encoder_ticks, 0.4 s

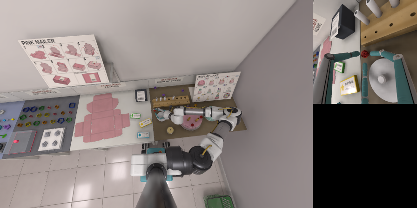R joints 74 53 -110 122 -164 30 60, 464 -20 35, 50 58 -64, -42 -49 -77, 35, tips 0 -24 199, 21 12 200, -21 13 200. Torso joints 408. Base. Camera 47 -10 1111, 42 -1 -91, -3 -100 0
2891,2646,791,3440,181,2388,2731,35,0,-24,199,21,12,200,-21,13,200,408,0,0,2048

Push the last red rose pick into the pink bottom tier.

2826,2619,852,3388,207,2382,2677,35,0,-24,199,21,13,199,-21,13,199,409,0,0,2048
